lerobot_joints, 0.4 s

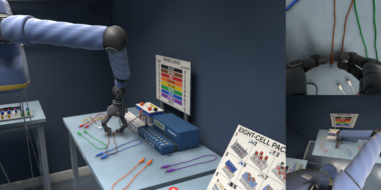R joints 86 41 -121 107 -58 -2 -11, 607 -224 20, -16 8 -98, -95 26 18, 22, tips 0 -23 158, 15 21 160, -15 22 160. Torso joints 930. Base. Camera 88 -1854 690, 39 88 -25, 91 -41 -2
{"j1.pos": 85.8, "j2.pos": 40.8, "j3.pos": -121.3, "j4.pos": 107.0, "j5.pos": -58.2, "j6.pos": -2.4, "j7.pos": -11.0, "grip.pos": 15, "thumb_x.pos": 0.0, "thumb_y.pos": -23.2, "thumb_z.pos": 158.3, "index_x.pos": 15.2, "index_y.pos": 21.4, "index_z.pos": 160.1, "middle_x.pos": -15.2, "middle_y.pos": 21.9, "middle_z.pos": 160.2, "t1.pos": 929.7, "forward.pos": 0.0, "left.pos": 0.0, "turn_left.pos": 0.0}

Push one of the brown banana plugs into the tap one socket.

{"j1.pos": 85.1, "j2.pos": 40.2, "j3.pos": -122.1, "j4.pos": 105.8, "j5.pos": -57.0, "j6.pos": -2.6, "j7.pos": -11.6, "grip.pos": 15, "thumb_x.pos": 0.0, "thumb_y.pos": -23.2, "thumb_z.pos": 158.4, "index_x.pos": 15.2, "index_y.pos": 21.3, "index_z.pos": 160.0, "middle_x.pos": -15.2, "middle_y.pos": 21.7, "middle_z.pos": 159.7, "t1.pos": 930.1, "forward.pos": 0.0, "left.pos": 0.0, "turn_left.pos": 0.0}
